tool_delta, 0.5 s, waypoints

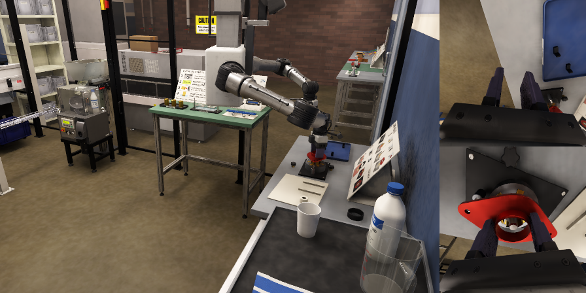R 498 649 1482, 0 100 0, 10 0 -100, 53. L 529 568 1842, 0 100 -1, 69 -1 -72, 30. Camera 746, 0 39 92, 100 -1 0

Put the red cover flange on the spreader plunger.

R500500503500500500490 L501500500
